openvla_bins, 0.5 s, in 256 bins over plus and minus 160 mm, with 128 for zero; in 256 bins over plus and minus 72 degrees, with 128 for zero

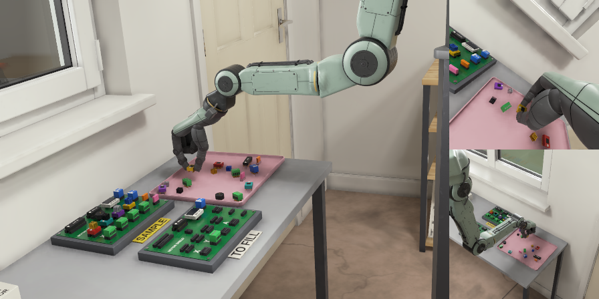R -86 40 1539, 6 94 34, -88 -11 46, 3, tips 19 41 148, 21 73 149, 8 52 84, -13 48 75. Camera 576, -9 -94 -32

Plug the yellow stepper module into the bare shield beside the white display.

150 140 21 128 128 128 0 128 128 128 128 128 128 128 128 124 128 129 125
